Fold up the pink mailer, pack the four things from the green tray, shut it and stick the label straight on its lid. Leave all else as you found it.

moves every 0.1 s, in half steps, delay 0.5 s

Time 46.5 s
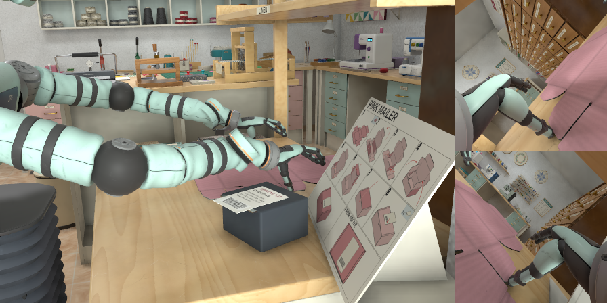C515 R542583492551582525574443537081t515492604i518588605m503589606e453551417 L530583573555583496417555505081t512510603i518411604m503410605e414545587

Lt501502499
hold
Lt502501499
Rt499500500 Lt503501500
R495498495 L497500495t501500500
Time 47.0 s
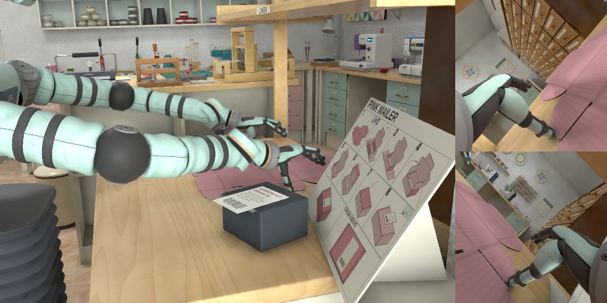C515 R542583492550583525574444537081t514492603i518588605m503589606e455546417 L530583573555583496417555505081t513510603i518411604m503410605e414544587

R482498486500502500500t499501500 L493500487t501499500
R470500481500504502500 L487500481500502500500
R468500477499504502500t500499500 L485500481t502499500
R466500480498504500500 L487500481500502500500t504501500
R468500479500504500500t501498499 L487502481t504500499
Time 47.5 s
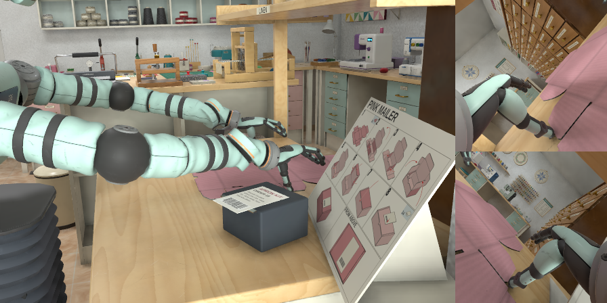C515 R542583492550583525574444537081t513492603i518588605m503589606e455546417 L530583573555583496417555505081t513511602i518411604m503410605e414544587

R468502479500504502500t501497499 L485502481500502502500t502501499
R469502481499504504500e496500476 L487502481500504502500t504502499
R468502479499506504500t501498500e497498478 L489500480500504502500t503503499
R466502480499506504500t501499500 L489502480501502504500t503502499
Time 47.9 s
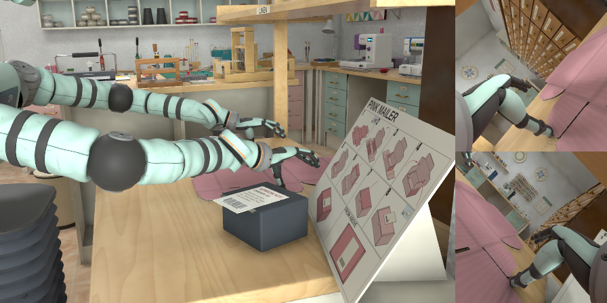C515 R537583489550583524575445535081t512493603i518588605m503589606e454547410 L528583570555584496417555506081t513509603i518411604m503410605e413546588

R467502482497504505500t501499500 L489502480499504504500t501501499
R467502483497504505500 L489502480499504504500t500500499
R467502483499504504500t501497499 L490500478501504504500t504500500
R467502482499502504500 L488500478501504504500t503501500
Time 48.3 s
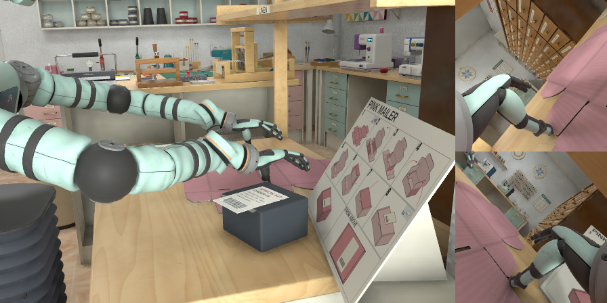C515 R530583484550584522577446533081t512493603i518588605m503589606e452549403 L525583566554584495416554508081t513507603i518411604m503410605e412547589

R467502482499502504500t501498499 L485500479499502504500t503500501
R467502482497504505500t502499500 L483500480500502506500t504501500
R467502483498504507500t502499500e494494485 L483500480501502506500t501501500
R469500481 L482500478501502504500t505502500
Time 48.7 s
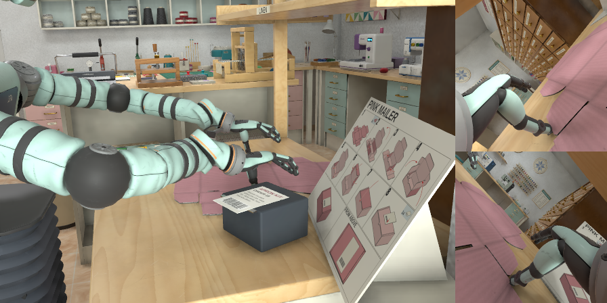C515 R523584480548586518580449531081t513495604i518588605m503589606e450549398 L523584562551586494415551510081t512506602i518411604m503410605e411546589

R469500481499502504500 L482500476499502504500t504502499
R470502479499502504500 L479500474499502504500t503502500
R471502476499502504500 L479500472501502504500t504502499
R473502474499502504500 L479500472501500504500t501501500
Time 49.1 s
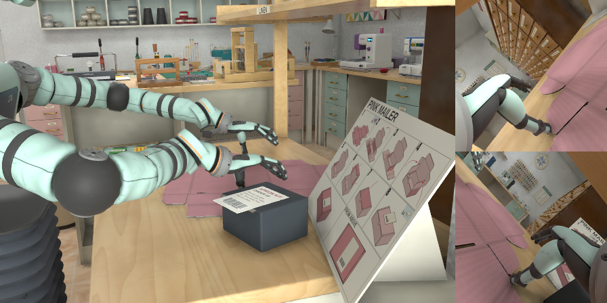C515 R516584476545588516583452530080t513496604i518588605m503589606e448549392 L521584557547588493413548513081t512504603i518411604m503410605e411545590

R476500477499500504500 L481500474t505502500
R487500489 L488500484499500502500t504501500
Lt505501500
R498500500 Lt505501499
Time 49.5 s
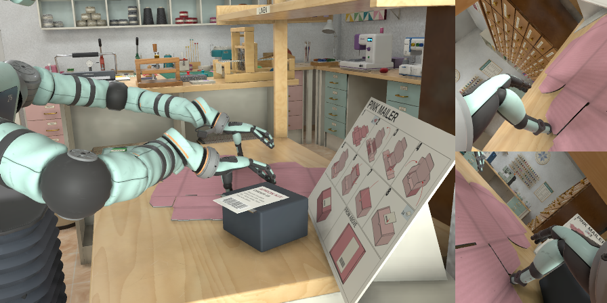C515 R509584471542589514585455529080t513497604i518588605m503589606e446548387 L517585553544590493412544514081t512505603i518411604m503410605e410545591

Lt503501499
Lt505502499
L500498498500500498500
Lt502501500
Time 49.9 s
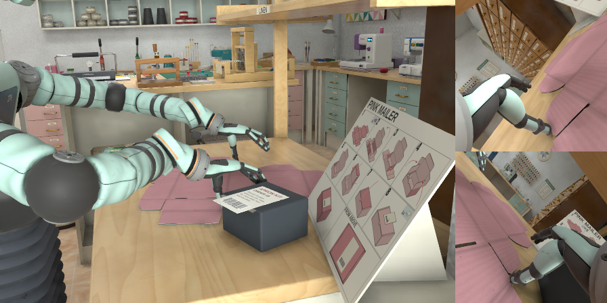C515 R504585467540591514586458529080t514496604i518588605m503589606e444547383 L513585548541591493410542515081t512505603i518411604m503410605e410546591

Lt501501500
Lt504501500
hold
Lt502501500
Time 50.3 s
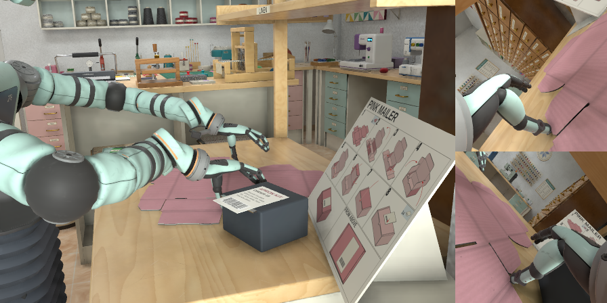C515 R504585467540591514586458529080t514497604i518588605m503589606e444547383 L513585548541591493410542515081t512505603i518411604m503410605e410545591

Lt505501500
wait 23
Rt501498499
hold
hold
hold
R500498500
hold
hold
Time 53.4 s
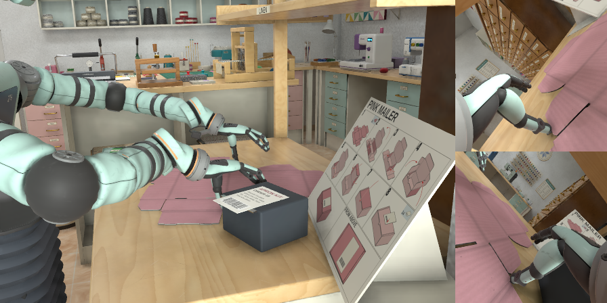C515 R504585467540591514586458529080t514497604i518588605m503589606e444547383 L513585548541591493411542515081t512505603i518411604m503410605e410546591

hold
hold
hold
Lt501501499
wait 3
Lt505501500
Lt502500500
hold
R497500495500500500500 L488500495500498500500t504500500
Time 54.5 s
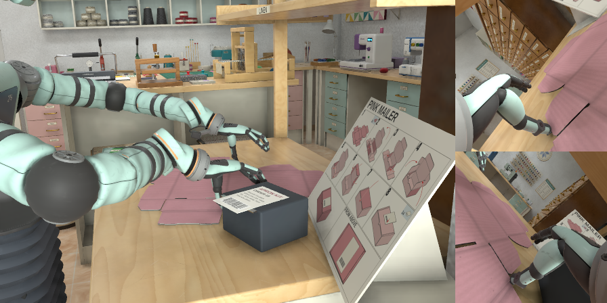C515 R505585467540591514586458529080t514496603i518588605m503589606e444547383 L513585548541591493411542515081t511506602i518411604m503410605e410546591

R493500487499498502500 L472500486500496502500t504501500
R492500483499494502500 L461500483501494504500
R491500482499494504500 L459500483501494504500t502502500
R488502484499496504500 L459500485499494504500t505502500e488504509
R487500489499496502500 L458500488499494502500t501501500e486502512
R486500493500494502500 L456500490500496502500t505501500
R486500495500494500500t502498500e496494493 L455500495500496502500t501501500
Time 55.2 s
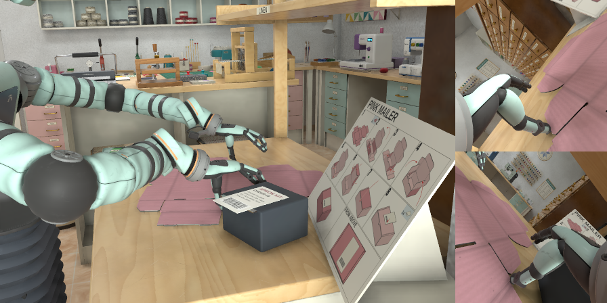C515 R504585466539591513586459530080t514496603i518588605m503589606e443547382 L510585547541591494410541514081t511504603i518411604m503410605e408547592

R485500498500496500500e499492494 L455500495499494502500
R483500498500496502500 L455500495499494502500t501502499
R481500497499496502500 L457500492500496502500
R481500497499496502500 L457500492500496502500t505503499
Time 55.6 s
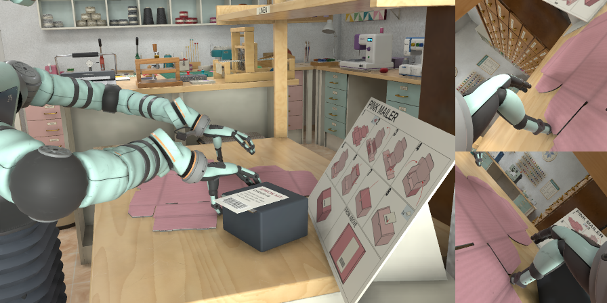C515 R502585462536592514586462534080t513496603i518588605m503589606e441544378 L501585544538592496408539510081t512505603i518411604m503410605e405547595

R478500495 L457500492500496502500t506503500
R476500496500498502500 L457500492500496502500t504502500
R474500496500496502500t503497500 L457500492499496502500t505503500
R470500495 L457502492t503502499
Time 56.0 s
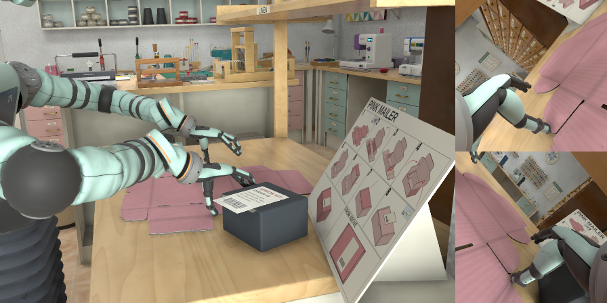C515 R499585461534593515585463537079t513497603i518588605m503589606e440542376 L492586542537593497407537507080t511504603i518411604m503410605e400548598

R468500494498498500500 L457502492500498502500
R466502496t504497499 L457502492t504503499
R475502498500500502500 L468500494500498500500t500503499e493500504
L484500496
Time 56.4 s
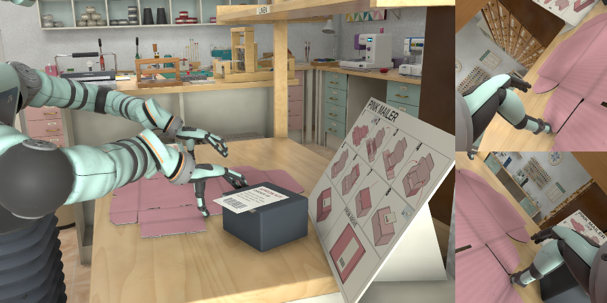C515 R494586460532593515585465540079t513497603i518588605m503589606e439541373 L483586541536593499407536505081t512504603i518411604m503410605e397549600

Lt503503500
R498500500 Lt504503500
hold
Lt501502499
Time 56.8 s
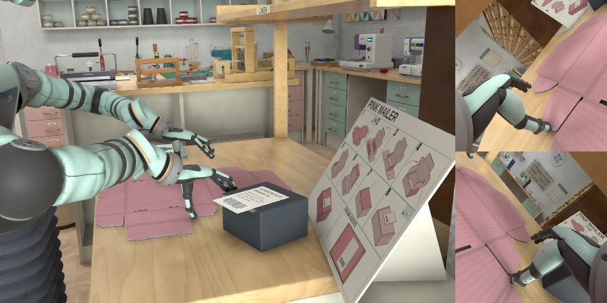C515 R488586459531594515584466542079t513497604i518588605m503589606e437541371 L473586539534594499406534504080t513503603i518411604m503410605e393549602

Lt501502499
hold
hold
hold
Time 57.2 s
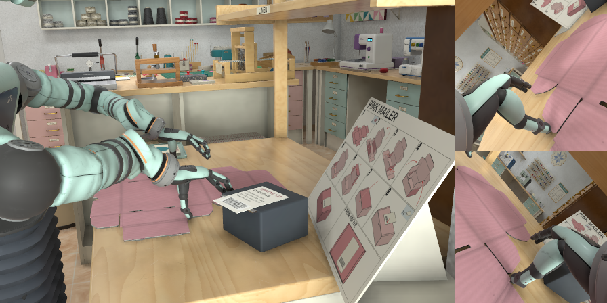C515 R486586459530594515584466542079t514497603i518588605m503589606e436540370 L472586539534594499406534503080t512504603i518411604m503410605e392549602

hold
hold
Lt505502500
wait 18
R489500499
R483496498 L498498499
R489480499 L498482499
R498464500 L500466498t501502499
R500472500t499498501 L500472500t497503500
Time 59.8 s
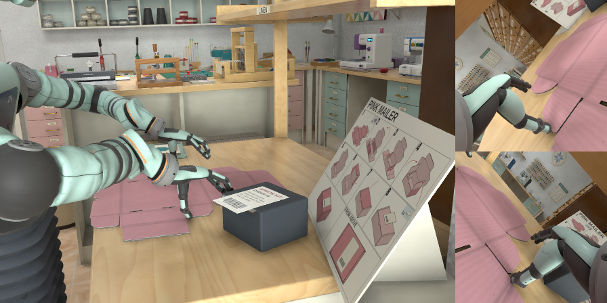C515 R486586459530594515584466542079t514497603i518588605m503589606e436540370 L472586539534594499406534503080t512504603i518411604m503410605e392549602

R498488500t497496501 L498486500t498504501
R498496500 Lt496504501
Rt498498500 L498498500t500502500
Rt499499500
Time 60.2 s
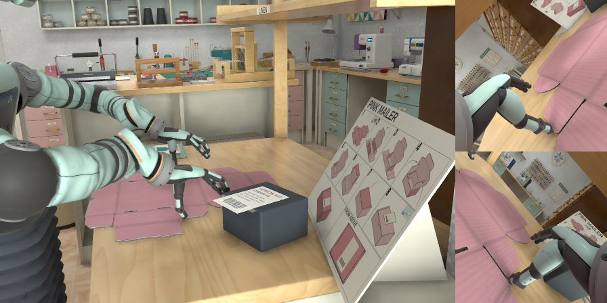C515 R484584458530594515584466542081t516495603i518588605m503589606e436540369 L471585539534594499406534503081t515505603i518411604m503410605e393548602

hold
L500498500
hold
L500496500
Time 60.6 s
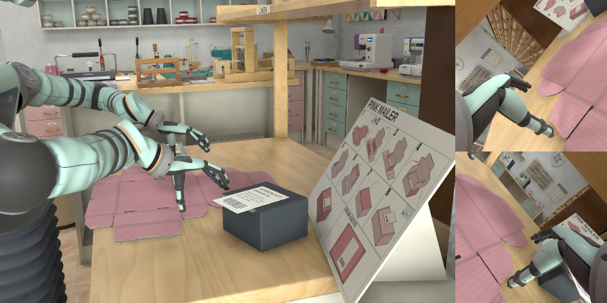C515 R485581459530594515584466542081t514491604i518588605m503589606e436538369 L471581539534594499406535503081t512510603i518411604m503410605e393546603

L498496500
hold
hold
R498492500 L498492500
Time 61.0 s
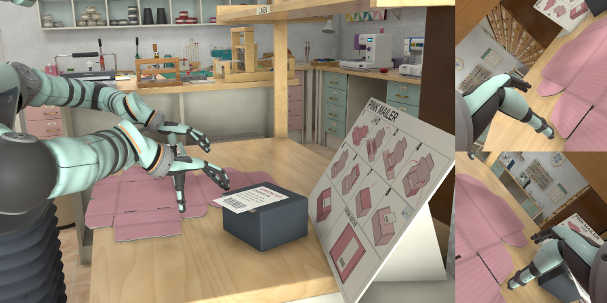C515 R485581459530594515584466542081t513490603i518588605m503589606e436538369 L472581539534594499406534503081t513510603i518411604m503410605e393546603

R498478500500500498500e490502502 L498478500e492506492
R498460499e480502503 L498460499e484504483
R496448499e476494504 L496448499e481492482
R494444500e479490505 L494444500e483488482
R498448500e481486507 L498448500500500498500e485482483
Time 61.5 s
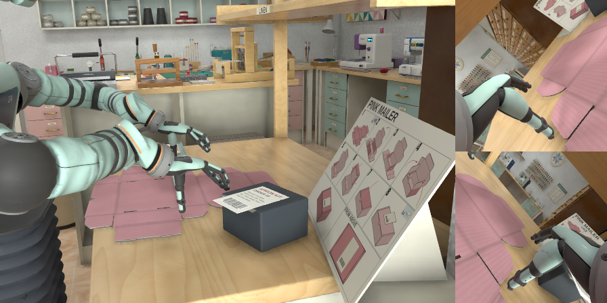C515 R485581459530594515584466542081t513490603i518588605m503589606e436538369 L472581539534594499406534503081t513510603i518411604m503410605e393546603

R500460500500500498500e482484509 L500458500e487480483
R500462500e483482508 L500460500e487480483
R500460500e483480508 L498462500e489478482
R498460500e484482510 L498462499e489478482
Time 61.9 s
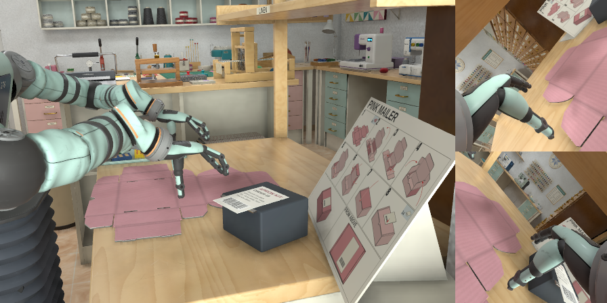C515 R484571459531594515584465542081t513490603i518588605m503589606e433537369 L471572539535594499406535503081t513510603i518411604m503410605e390545600

R498460500e484482510 L498460500e489480480
R498464499500500502500e482484511 L498462500e489482480
R498470500e481490513 L500470500500498502500e488486478
R498482500e481500515 L500482498e488494476
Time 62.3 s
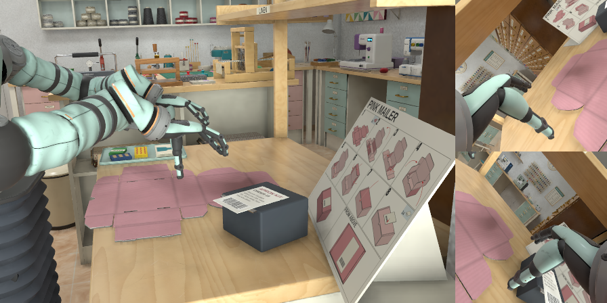C515 R485562459532594515584465542081t513490603i518588605m503589606e428532371 L472562539535594499406535503081t513510603i518411604m503410605e386541597

R498494500e486512512 L498494500e491510482
Re496514507 L498500500e498514490
R500498500
R500494500500500500500
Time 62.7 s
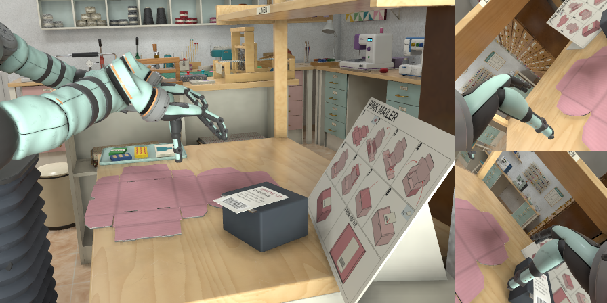C515 R484554459531594515584466542081t513490603i518588605m503589606e424528372 L472554539535594499406535503081t513510603i518411604m503410605e383536593

hold
R495496497500498500500t499507501i500496501m500497500 L494496501500504500500t500495501i500503501m500504500
R489504488503486497500t499513501i500491501m500491500 L483504506497516497500t500490501i500509501m500509500
R483512480507474496500t499515501i500489500m500489500 L474510511495526495500t500487501i500512501m500512500
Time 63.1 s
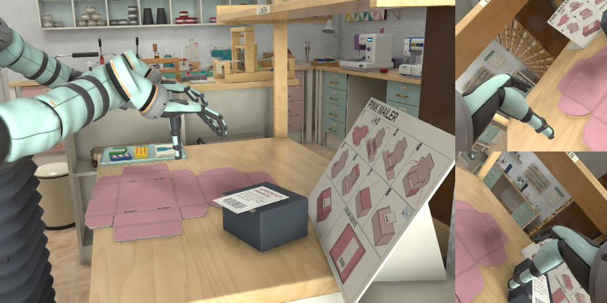C515 R485553459531594515584466542081t513490603i518588605m503589606e421529375 L472553539534594499406534502081t513510603i518411604m503410605e381536590

R478512479507470496500t500512500m500489500 L470512514495530495500i500510500m500512500
R480512476507470496500t500511500i500497498m500489500 L470514514494532493500t500492500i500509499m500512500
R480514476507470496500t500513500i500494499m500488500 L470516514494532493500i500510500m500512500
R480516478508470498500t500513500i500489500m500488500 L472516513494532493500t500498498i500511500m500512500
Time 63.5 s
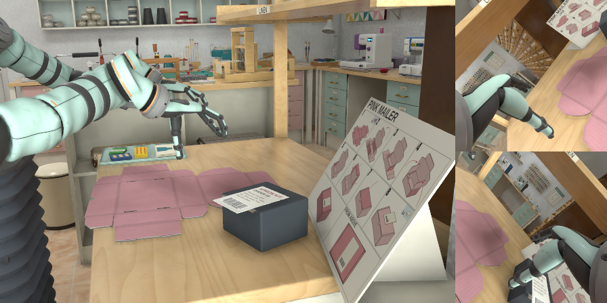C515 R484553458530594516583466544080t513493604i518585606m503588606e421529374 L471554539534594498406534505081t513508604i518413605m503413605e381536590

R480516478508470498500t500511500i500488500m500488500 L472514513495532495500t500494499i500512500m500512500
R481514480507470496500t500503500i500488500m500489500 L472514513495530495500t500488500i500511500m500510500
R484510485506474499500t500503500i500495500m500494500 L476510510495524495500t500488500i500506500m500505500
R489508488506482499500t500502500i500495500m500496500 L482508502495522497500t500489500i500504500m500503500e518426516
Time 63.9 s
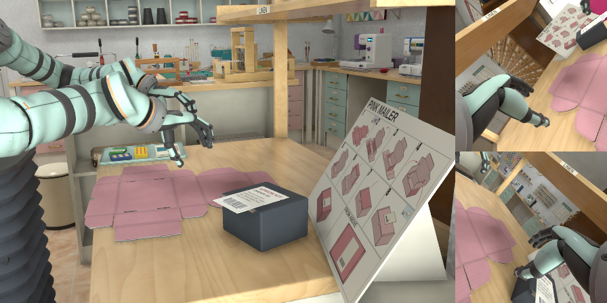C515 R480557454528592528570461559053t513509605i518575605m503573606e415525365 L465557542537592486411539525054t513494606i518427605m503428605e371532598

R489506490506486499500t500504499i500497499m500498499 L484510496495522497500t500493499i500507498m500504499e546394509
R490504484503486497500t500501500i500498500 L487508507497516497500t500499500i500501500m500501500
R491504480501484498500i500498500 L486504518497512497500t500498500i500501500m500501500e560384485
R485508483504480499500 L480502517497516497500t501488497i499506498m500504499e543418483
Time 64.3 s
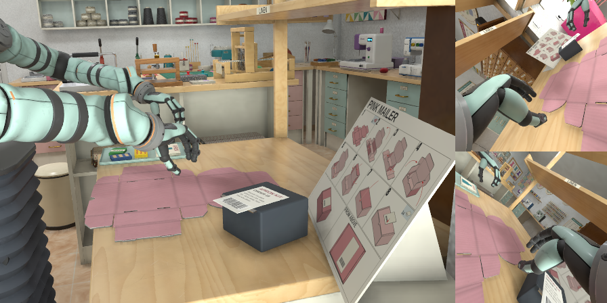C515 R476561450523589538554456571028t513520605i518561605m503559606e413514359 L459561544536590474421544543033t513487604i518441606m503441605e365522604

R484510483504478499500i500499500 L474508513497522497500t500499500i500498500m500499500e530456486
R482512484504474499500 L472514511497526497500
R481514482506472499500 L472516513495530497500
R483514480507470496500 L472516511495532497500
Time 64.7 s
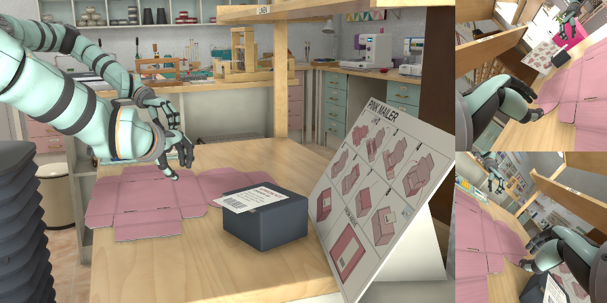C515 R475563447520587544545452575022t513522604i518558605m503556605e419495362 L457563545536587467429548552022t513479604i518446605m503444605e372501606

R482516478507470496500e519510520 L472518511497532497500
R480516478506470499500 L472516511495532495500
R480514478505470497500 L472516513495532495500
R480516478507470496500 L472518513495532495500
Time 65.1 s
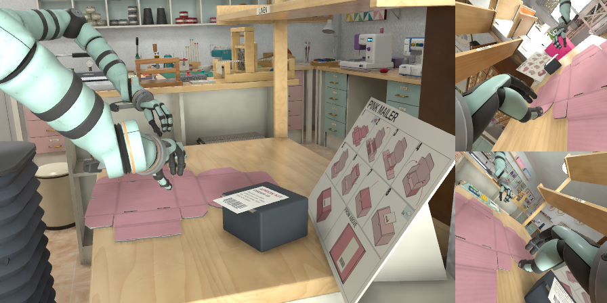C515 R471566443513585550530448580022t512522605i518556605m503556605e423490365 L452565548533585459441553561020t513477604i518444605m503444605e378489604

R483516480508470498500 L472516511495532495500
R483514480508470498500 L474514511494530493500
R483512482505474497500 L478514510495526495500
R489506490 L487506505498514499500
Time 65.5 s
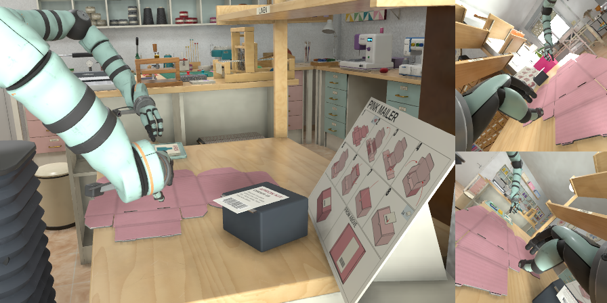C515 R467570438502582557510443582022t512522605i518556605m503556605e426491369 L445570551524582448460557572022t513478604i518443605m503443605e382491602

L494500501500504500500
hold
hold
R496464501 L498464499
